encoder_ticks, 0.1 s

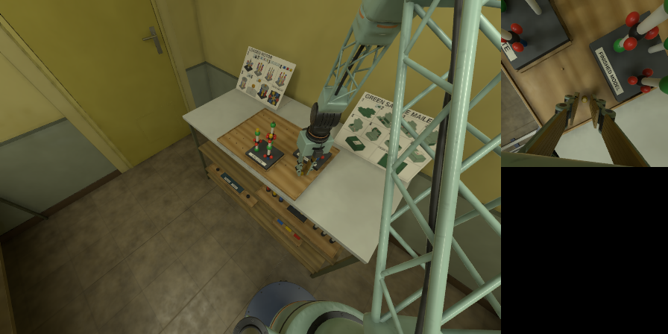R joints -20 45 120 -1 16 -14, 642 223 43, -1 0 -100, 56 -83 0, 29. Torso joints 163. Base. Camera 47 241 784, 54 25 -80, 42 -91 0
1820,2555,3417,2042,2225,1891,29,163,0,0,2048

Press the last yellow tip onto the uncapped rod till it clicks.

1820,2561,3419,2040,2215,1893,29,163,0,0,2048
